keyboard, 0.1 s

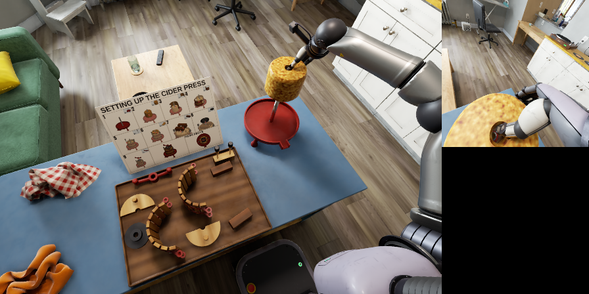R 246 503 604, -42 90 9, 61 21 77, 48, tips 13 7 105, 17 67 105, 3 69 105, -11 66 102. Base. Camera 850, 0 87 49, 100 0 0

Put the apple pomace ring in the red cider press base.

> f7 s1 x15 index 1 1 0
